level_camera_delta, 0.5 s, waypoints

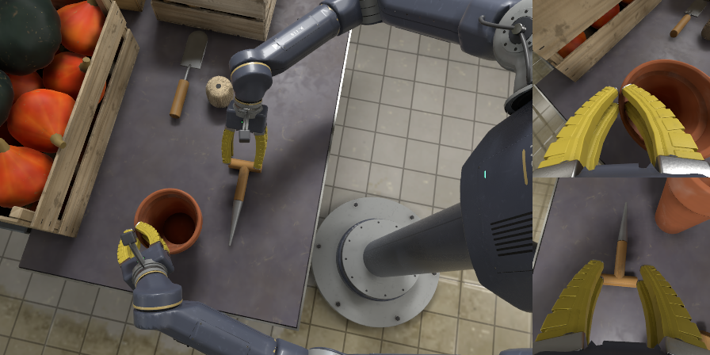R -58 999 313, -10 80 -59, -99 0 17, 57. L -296 952 123, -40 64 65, 85 0 53, 5. Camera 1808, 0 97 26, 100 0 0

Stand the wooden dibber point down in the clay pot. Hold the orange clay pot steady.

R496569466500501500499 L500500500500500500498
